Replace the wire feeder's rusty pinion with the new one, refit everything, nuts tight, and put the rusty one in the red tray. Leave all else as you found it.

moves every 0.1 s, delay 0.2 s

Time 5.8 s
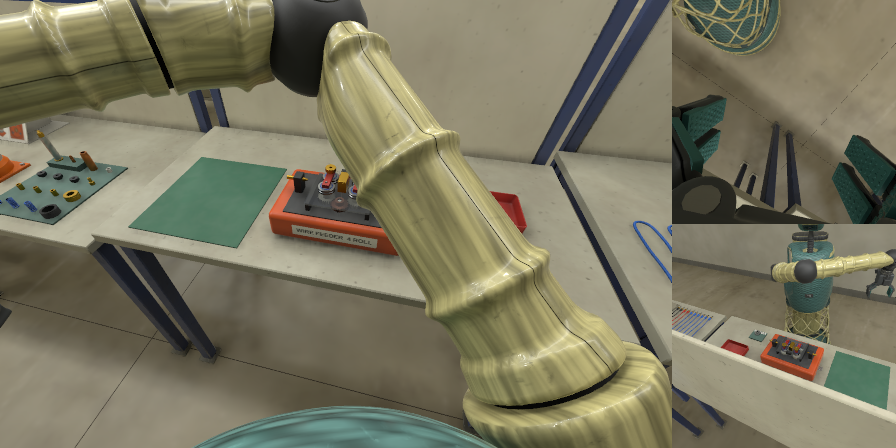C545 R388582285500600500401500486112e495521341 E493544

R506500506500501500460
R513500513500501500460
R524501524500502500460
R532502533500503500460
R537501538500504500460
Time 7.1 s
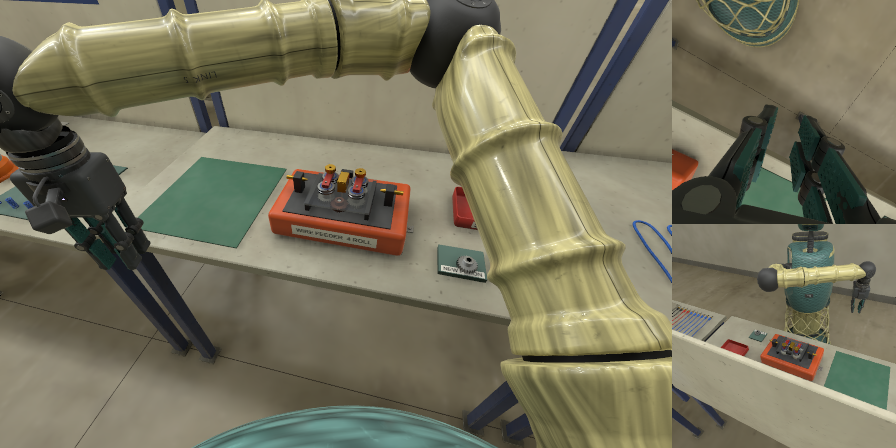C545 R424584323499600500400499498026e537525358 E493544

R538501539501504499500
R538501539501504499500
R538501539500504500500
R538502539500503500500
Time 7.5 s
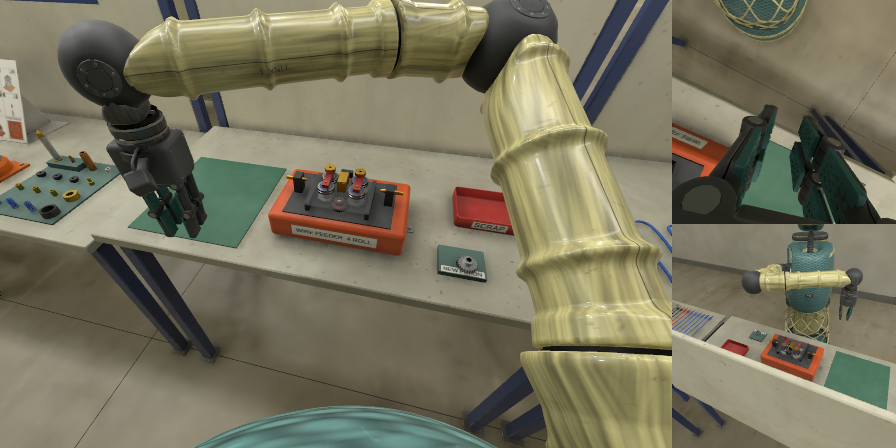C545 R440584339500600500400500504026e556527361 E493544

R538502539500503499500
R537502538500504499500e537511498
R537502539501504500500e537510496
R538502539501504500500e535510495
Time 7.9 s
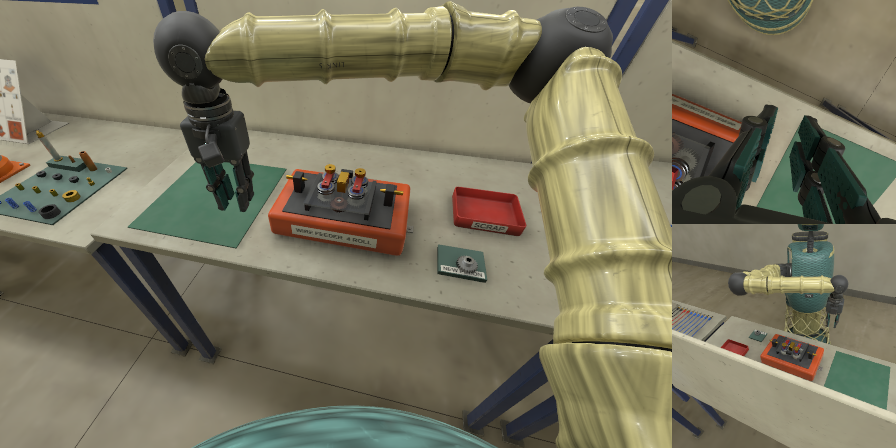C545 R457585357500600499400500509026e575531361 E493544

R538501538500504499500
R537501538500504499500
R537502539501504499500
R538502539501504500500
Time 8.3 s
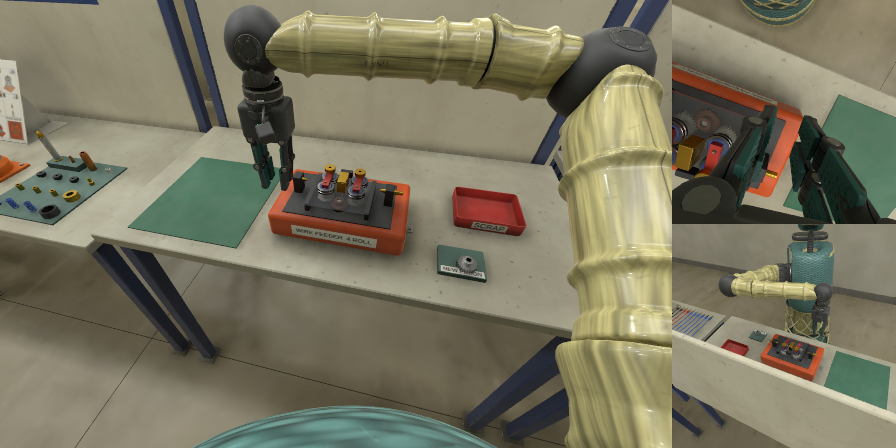C545 R473586374500600499401500515026e591536359 E493544

R537501539500503500500
R534501535500503499500
R528501529501503499500e517508495
R520501520501502500500
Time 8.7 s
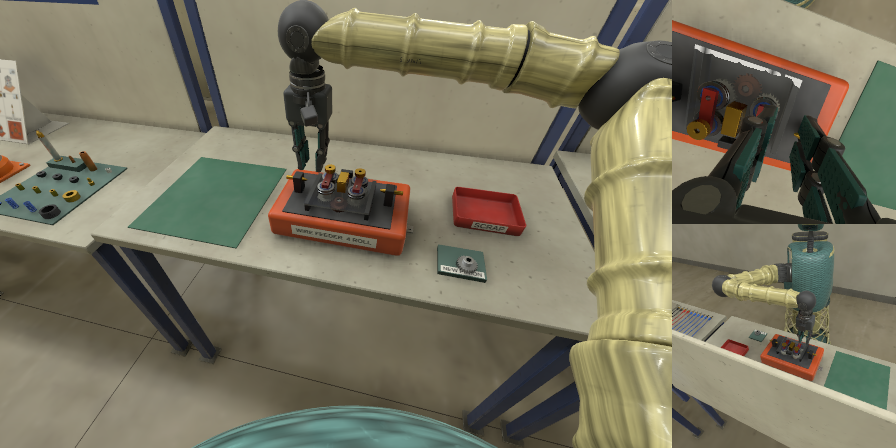C545 R491587392500600499402500521026e605540355 E493544

R512501512
R505500506
R500499502500501499500
hold
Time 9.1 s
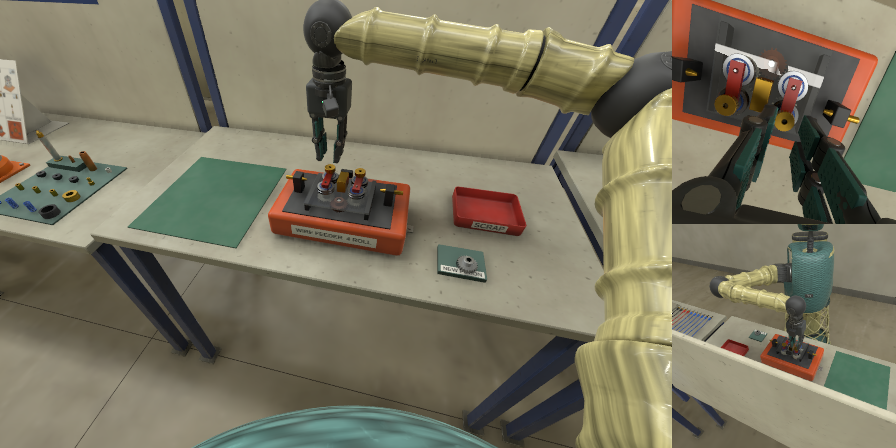C545 R497587399499600500403499523026e608542354 E493544

R500500499
hold
R503501495
R505502489501499500500
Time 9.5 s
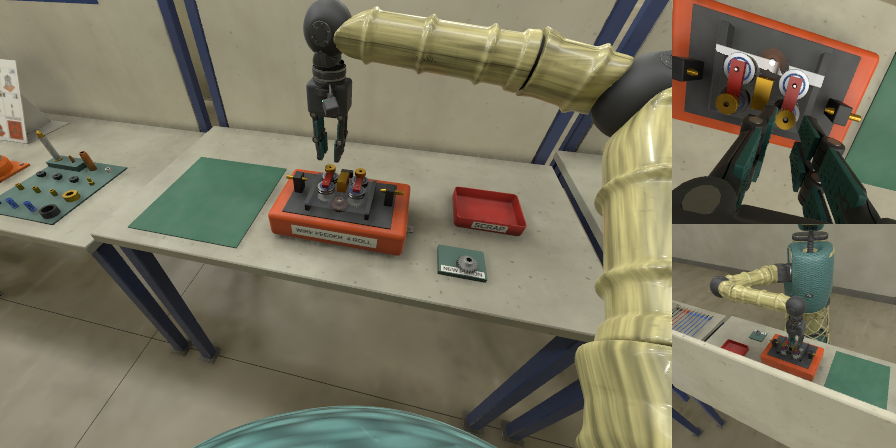C545 R497587399500600500403500524026e608542354 E493544

R510504479
R514507472500499500500
R512513477
R507518486
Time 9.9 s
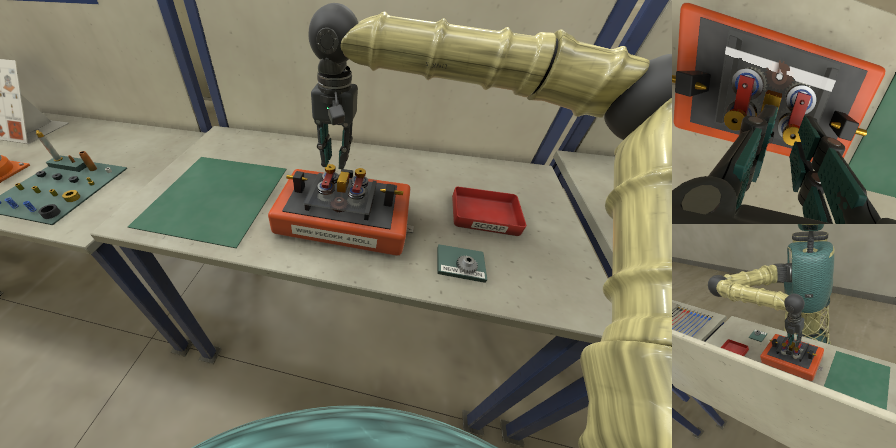C545 R500589392500600501403500523026e612542352 E493544

R503518494
R501515498
R500511500
R499508500
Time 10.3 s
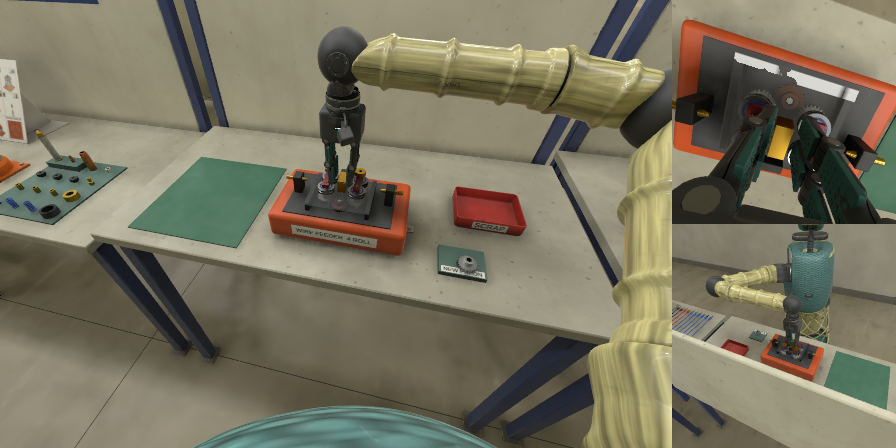C545 R503596387500600500403500522026e618544350 E493544

hold
R500501499
R500500500500500500486
hold
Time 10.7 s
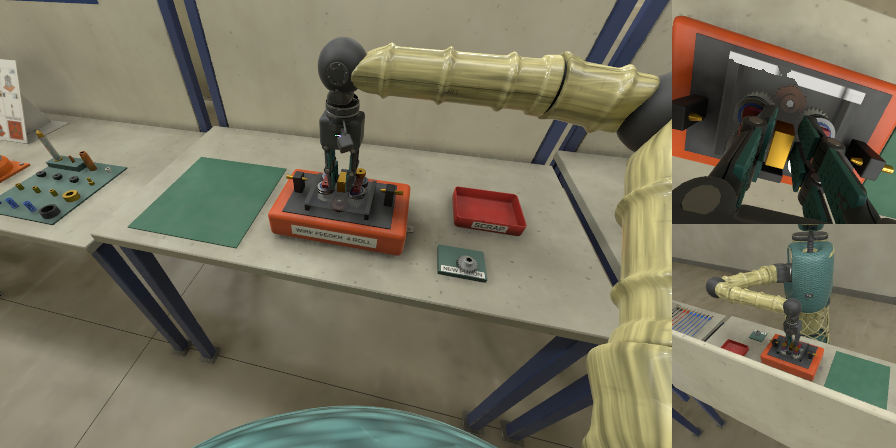C545 R503599387500600500403500522026e618546350 E493544

hold
hold
hold
hold
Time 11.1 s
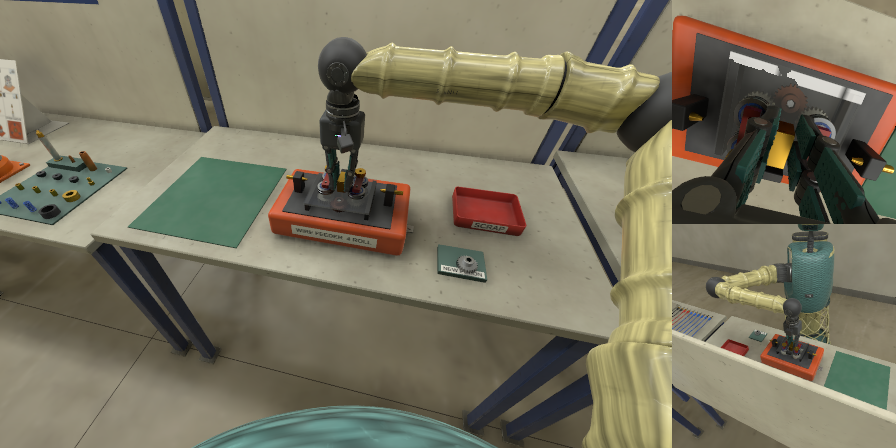C545 R503599387500600500403500523020e618546350 E493544

R500495499500500500490
R500489499e500499500
R500481500
R497477501
R487476505
R475480510
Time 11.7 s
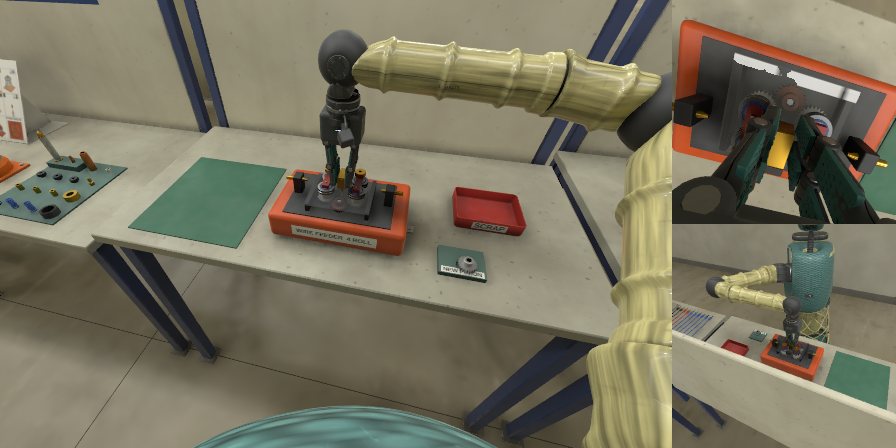C545 R503595387500600500403500522020e618545350 E493544

R462488517
R453495521
R449498522
R449499522e450500517
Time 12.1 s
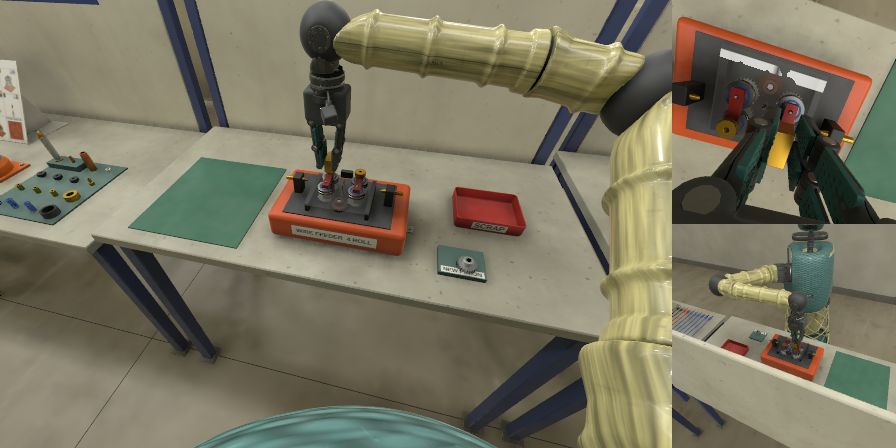C545 R494587391500600499403500522020e607540354 E493544

R449503521
R450508522
R452515521
R454522520
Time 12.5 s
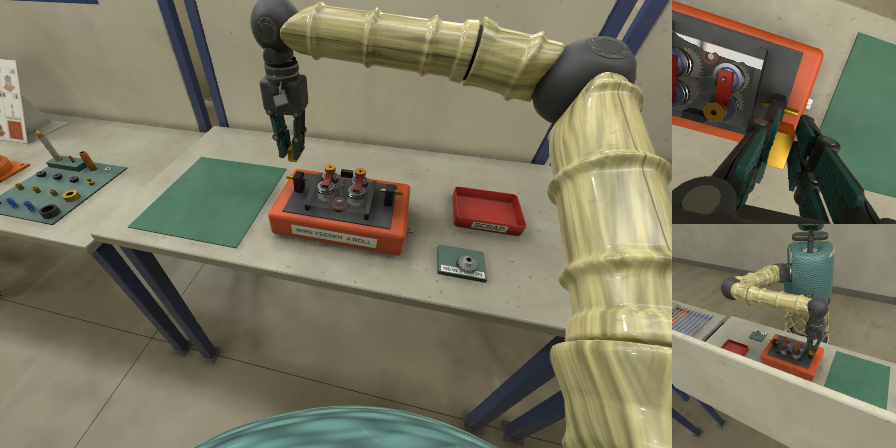C545 R472587401501600499403501523020e585539362 E493544

R455526520
R456528520
R456528519
R457528518
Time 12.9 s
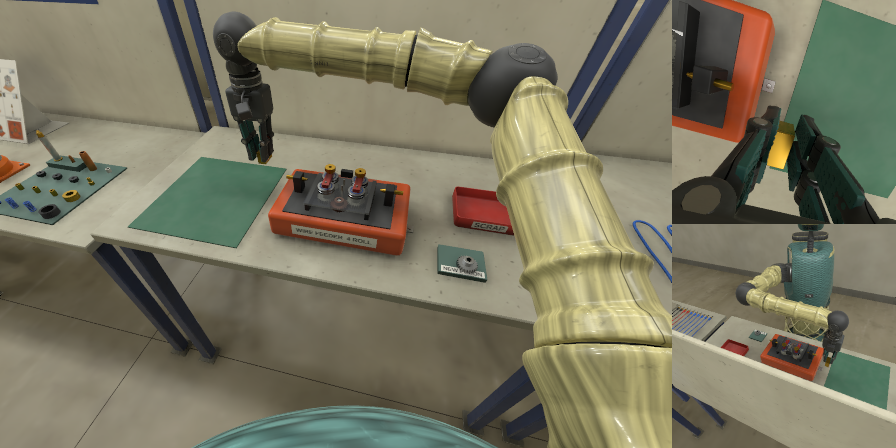C545 R452595410501600499403501522020e563543366 E493544

R459529518
R463529516
R475527511
R488525506
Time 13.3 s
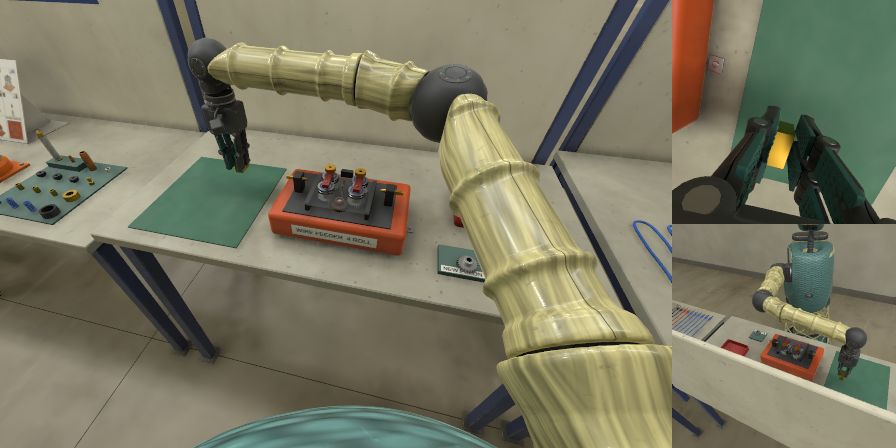C545 R433607418501600499403501523020e542551367 E493544

R497522502
R500519500
R500515500
R500511500
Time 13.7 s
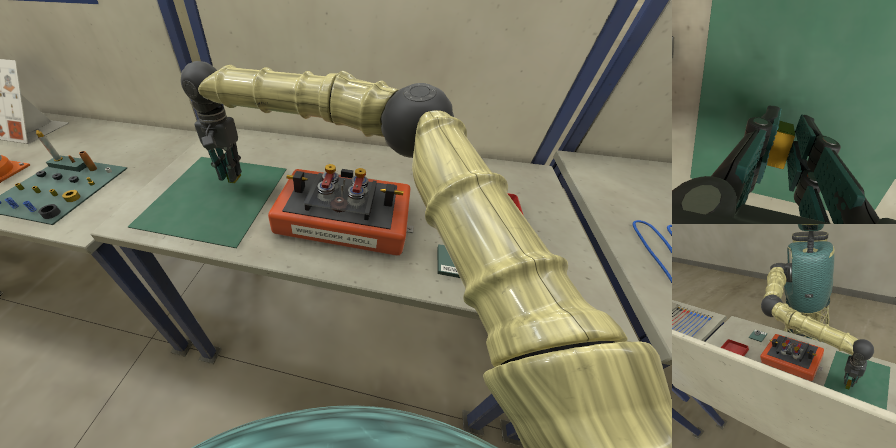C545 R426618421500600500403500523020e534557367 E493544

R500506500
hold
hold
R500499500
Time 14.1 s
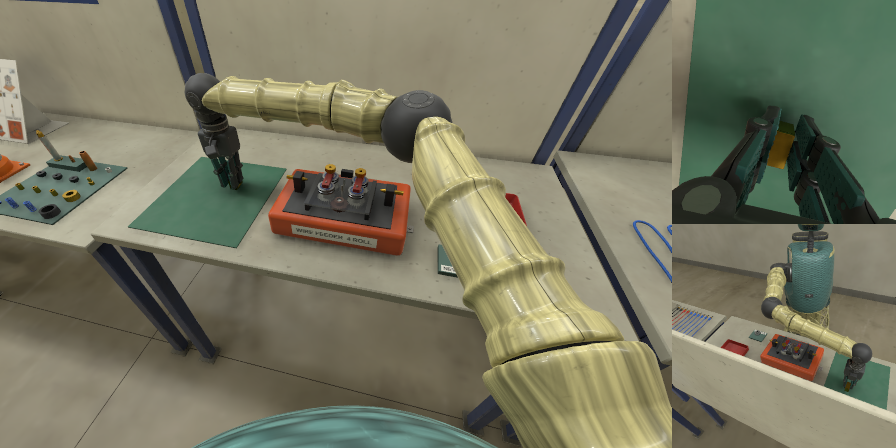C545 R426623421500600500403500523020e534559368 E493544

hold
hold
hold
R500500500500500500510
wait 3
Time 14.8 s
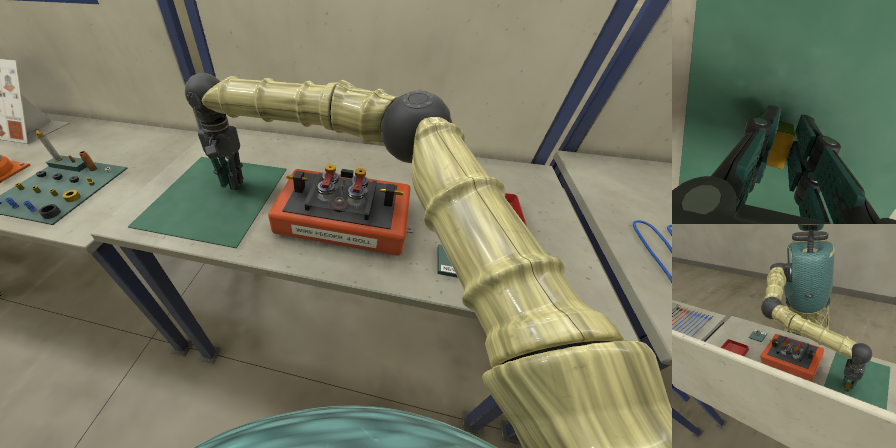C545 R426623421500600500403500523030e534559368 E493544

R500495499
R500485499
R503474499500507500500
R508469497500525500500
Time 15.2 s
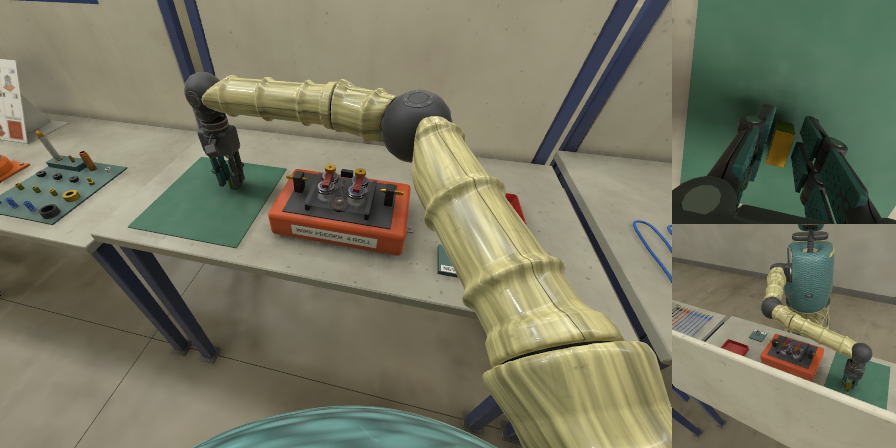C545 R426622421500600500403500523030e534559368 E493544

R518468494500540500503
R532470490500546500500
R542473486500546500500
R546474485500546500500
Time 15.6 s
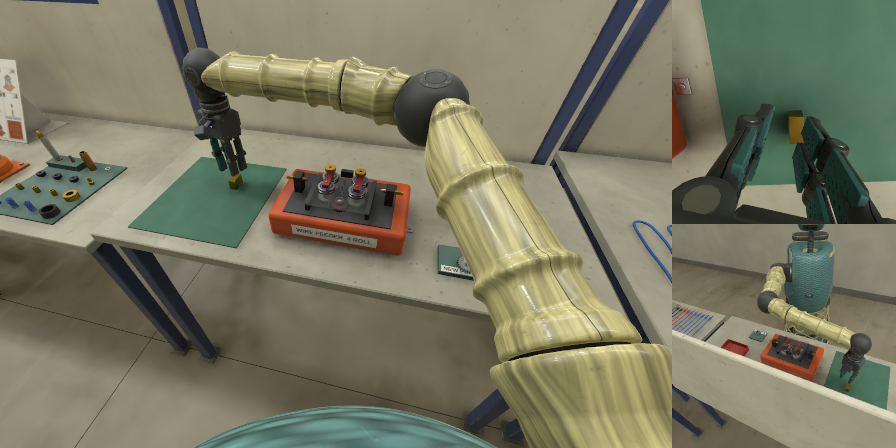C545 R432609419500600500420500560033e539551367 E493544

R546474485500547500500
R545475484499547500500
R546476484499546500500
R548479484499546500500
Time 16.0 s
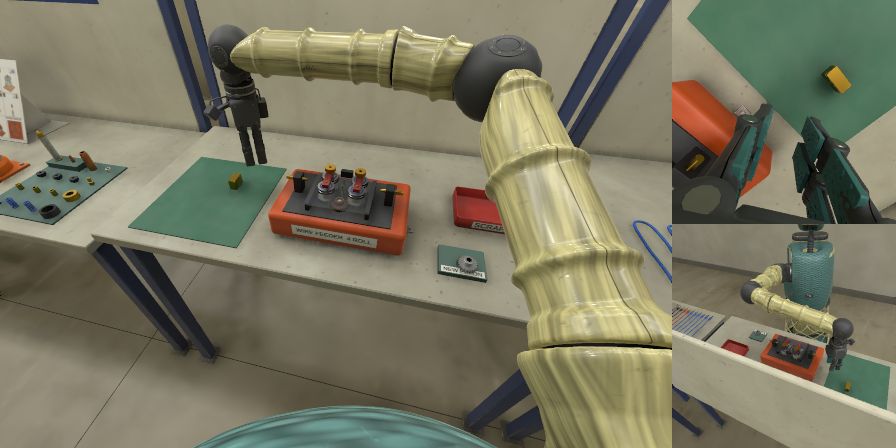C545 R451598413500600501478499597033e560540365 E493544

R549484484499547500500
R550490483499547500500
R551496483499547500500e549488482
R551500482499546500500
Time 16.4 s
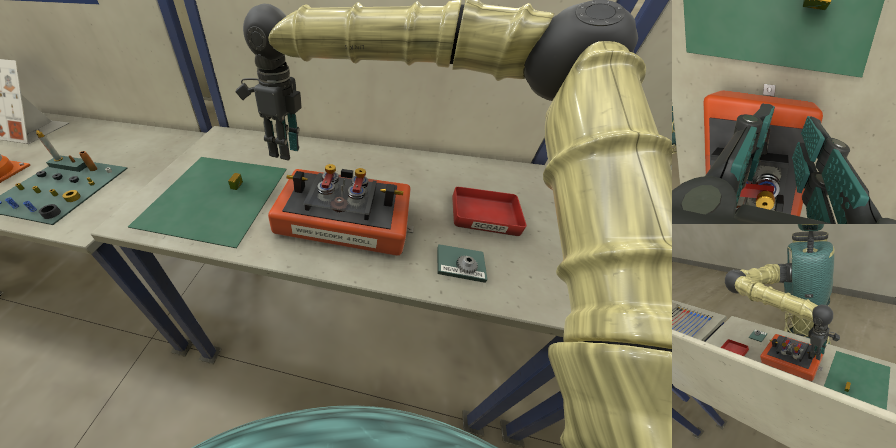C545 R472590406500600501545499589033e580529359 E493544

R547504484499546500500
R536508488499547500500
R523513492499540500500
R510517497499521499500
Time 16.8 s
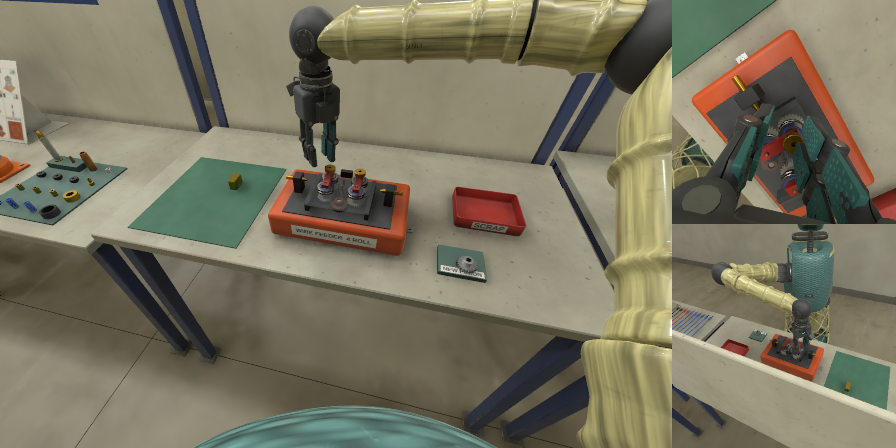C545 R492591399499600501592500539033e600524351 E493544

R503516499500513499500
R500509500500524500500
R500501500500538500500e497492497
R499499500500543500500
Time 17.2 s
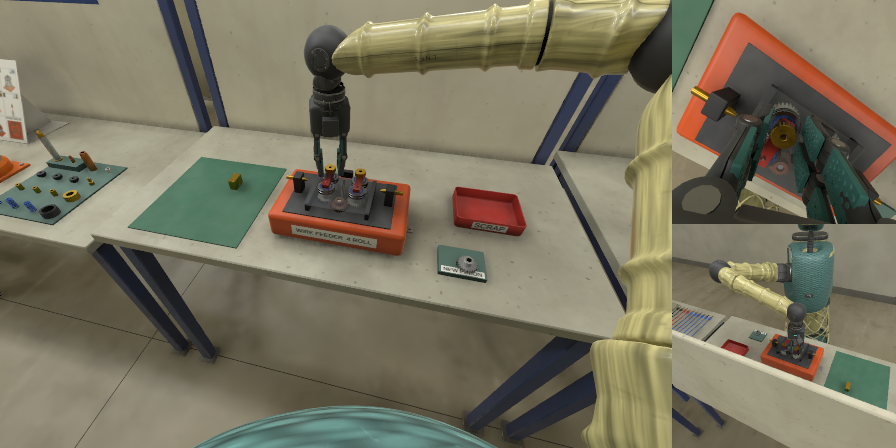C545 R497597398500600500600500503033e605523348 E493544

R499501500500544500500
R500499500500544500500
R500499499500537500482
R500499500500521500500
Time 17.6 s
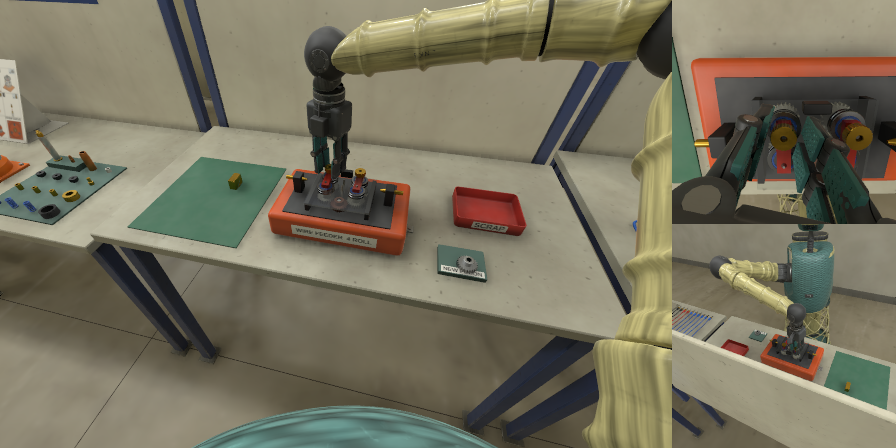C545 R497597398500600500582500443033e603518346 E493544

R499500500500508500500
hold
hold
hold
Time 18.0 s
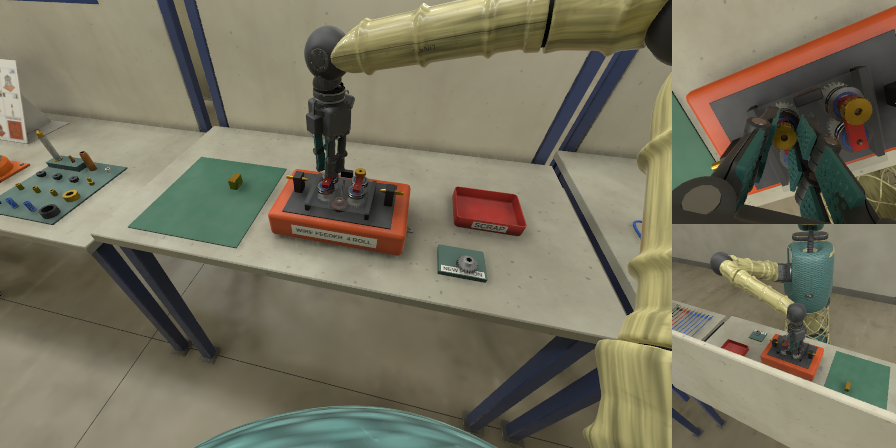C545 R496597398500600500563500422021e602514345 E493544

R500500500500500500490
hold
hold
R500500500500477500500e505511504
R500500500500454500500
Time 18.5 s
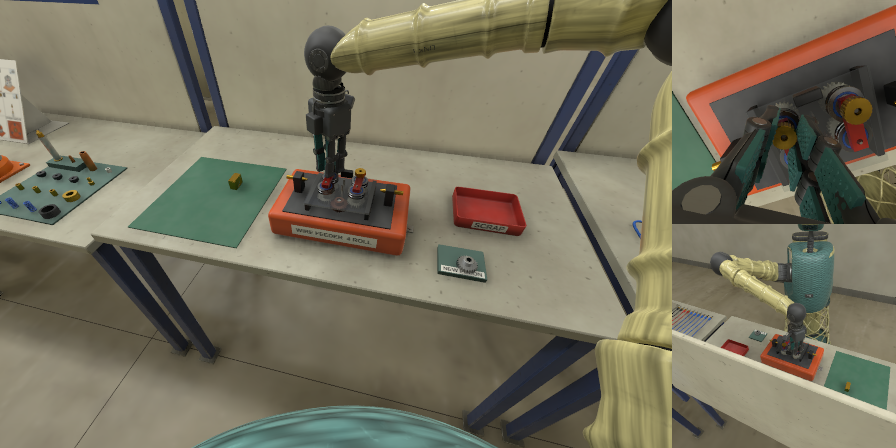C545 R497597398500600500563500422021e602514345 E493544

R500500500500446500500
R500500500500447500500
R500500500500448500500
R500500500500448500500e507518506
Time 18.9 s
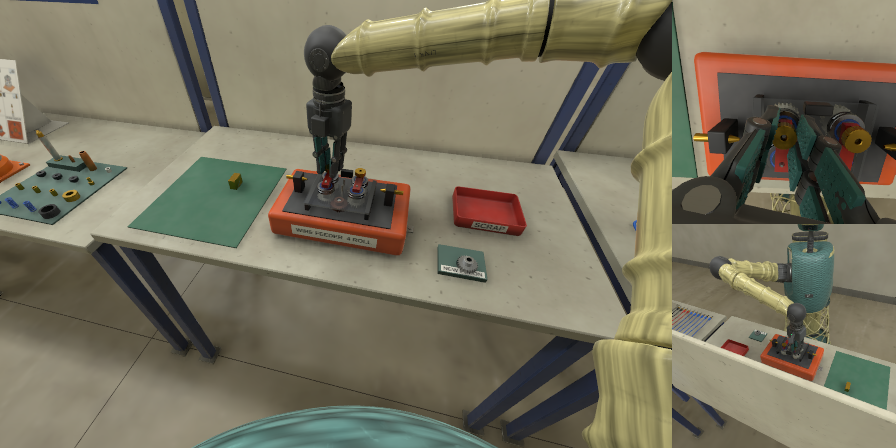C545 R497597398500600500594500465021e604519347 E493544

R500500500500448500500
R500500500500448500500
R500500500500448500500
R500500500500448500500e503516505
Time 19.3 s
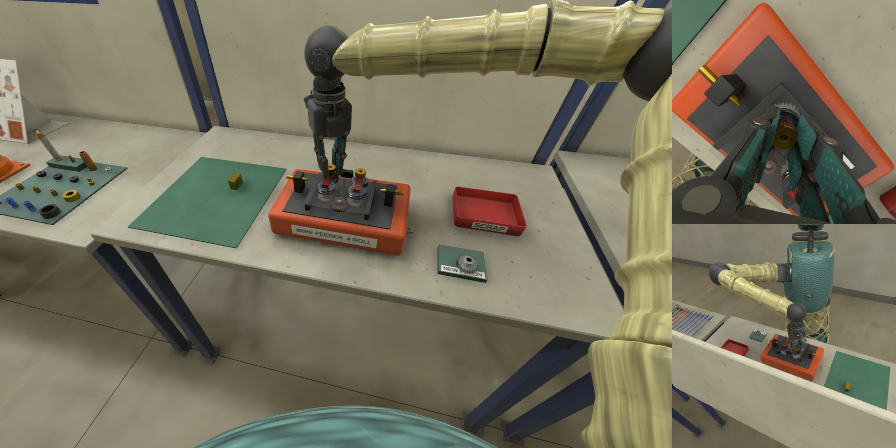C545 R497597398500600500591500541021e606526349 E493544

R500500500500448499500
R500500500500448499500
R500500500500448500500
R500500500500448500500e503514504
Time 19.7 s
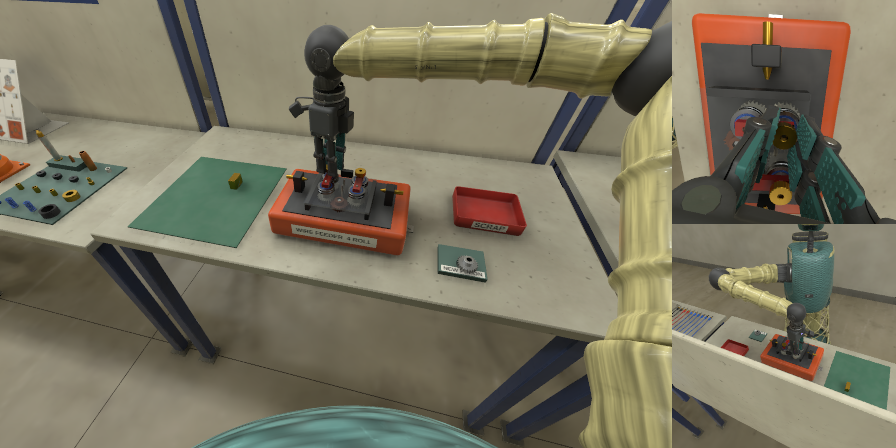C545 R497597398500600500536500593021e607532351 E493544

R500500500500448500500
R500500500500448500500
R500500500500447500500
R500500500500448500500e501513504
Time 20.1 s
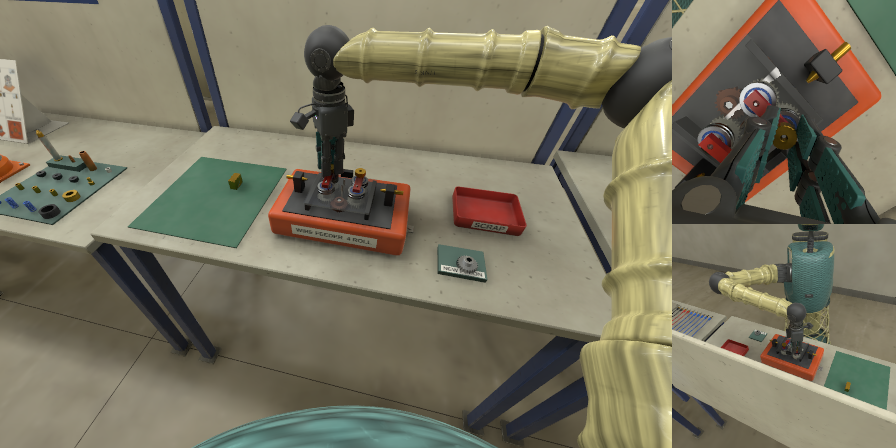C545 R496597398500600500460500592021e608538353 E493544

R500500500500448499500
R500500500500448499500
R500500500500448499500
R500500500500448499500e500512503
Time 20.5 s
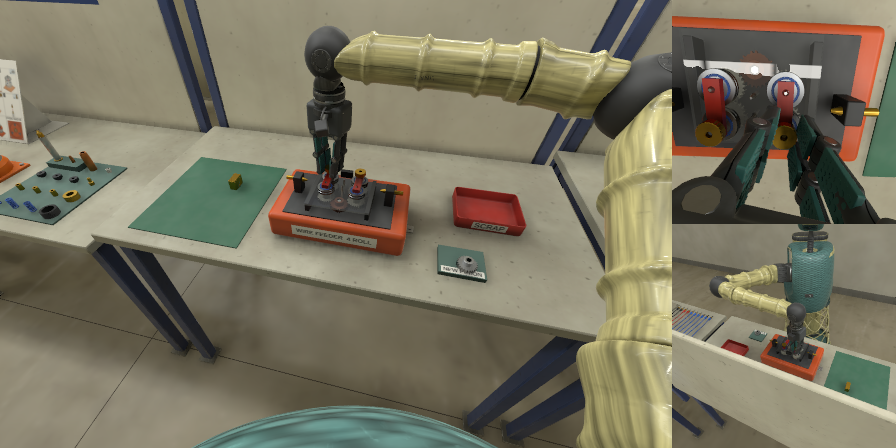C545 R497597398500600500407500537021e609543354 E493544

R500500500500448499500
R500500500500448499500
R500500500500450499500
R500500500500467499500
